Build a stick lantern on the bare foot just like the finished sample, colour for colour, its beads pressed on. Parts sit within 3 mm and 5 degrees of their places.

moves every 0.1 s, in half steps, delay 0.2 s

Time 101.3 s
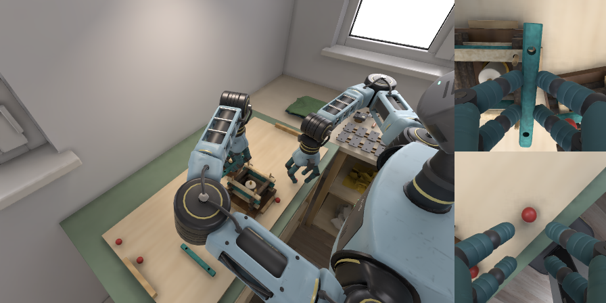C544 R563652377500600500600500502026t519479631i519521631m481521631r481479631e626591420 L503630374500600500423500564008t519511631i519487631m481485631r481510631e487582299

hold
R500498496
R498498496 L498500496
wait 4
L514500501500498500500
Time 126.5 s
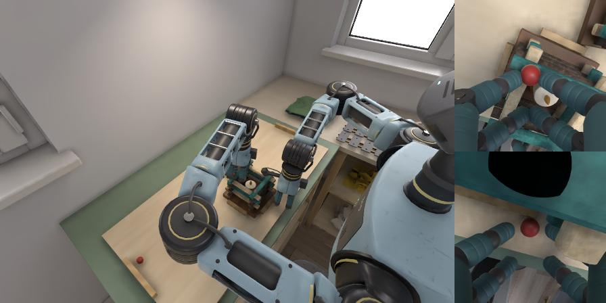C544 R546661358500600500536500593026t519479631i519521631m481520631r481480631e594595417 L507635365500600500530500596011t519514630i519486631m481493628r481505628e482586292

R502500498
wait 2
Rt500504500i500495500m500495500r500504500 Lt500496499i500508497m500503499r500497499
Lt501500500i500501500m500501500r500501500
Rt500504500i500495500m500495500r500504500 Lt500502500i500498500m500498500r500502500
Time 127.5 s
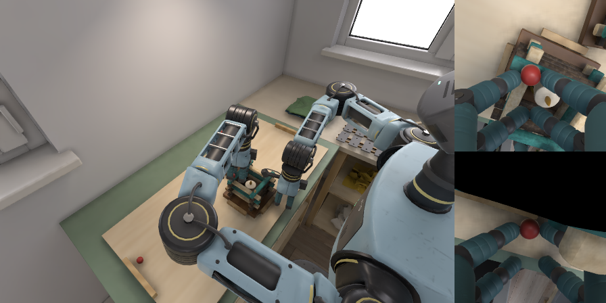C544 R546661358500600500536500593017t519483631i519516631m481516631r481483631e594596417 L507636365500600500530500596015t519516631i519485631m481492628r481507628e482586292

Rt500506497i500488495m500490496r500509496 Li500499500m500494502r500507502
Rt500508496i500484493m500487494r500512494 Lm500496501
hold
R500492498t500509497i500485494m500493497r500507497 L502492498
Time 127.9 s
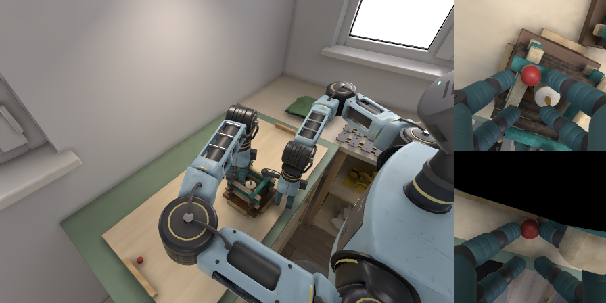C544 R546661358500600500536500593013t519485631i519514631m481509630r481489630e594596417 L507636365500600500530500596026t519521631i519479631m481482630r481518630e482586292

R500482498 L502480498
R500458498500498500500 L498468492r500501500
R500430500 L495464482
R496400506500496500500 L492474471
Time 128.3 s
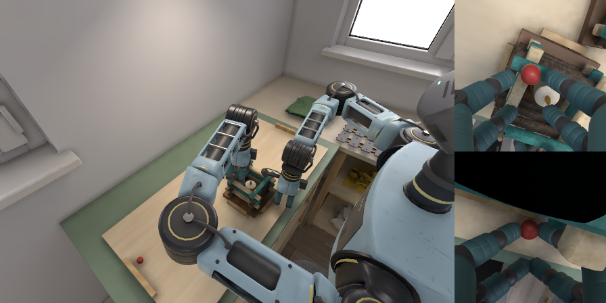C544 R546661358500600500536500593012t519485630i519513631m481505628r481493628e594595416 L507635365500600500529500596025t519521631i519479631m481480631r481520631e482586292

R491378513500492500500 L490494469
R482374525500490500500e514442497 L492514473
R476382537500490498500 L495526484
R472404540500492498500 L498530492
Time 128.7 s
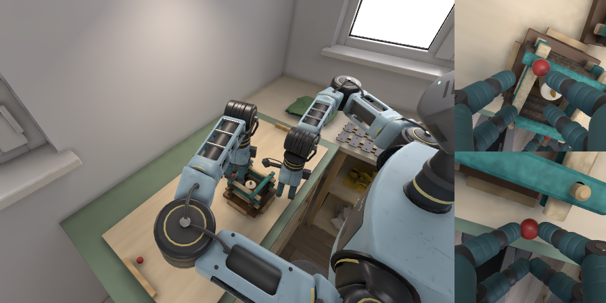C544 R546647359500600500534500594012t519485630i519513631m481505628r481493628e596590417 L506631361500600500530500596025t519521631i519479631m481480631r481521631e481584289

R474432537 L498532496
R480460527 L498534496
R487480515 Lt500501502
L496520494
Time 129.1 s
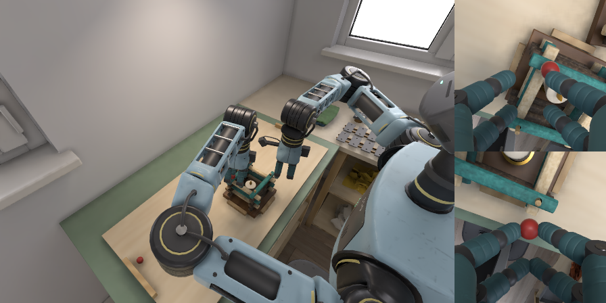C544 R542631365500600500530500595012t519485630i519513631m481505628r481493628e597583416 L505633360500600502530498595025t519520630i519479631m481480631r481521631e480585287

R496498502 L496504494t500502503
L494490494t500502503
L490476491t500502503
L475478478494494500500
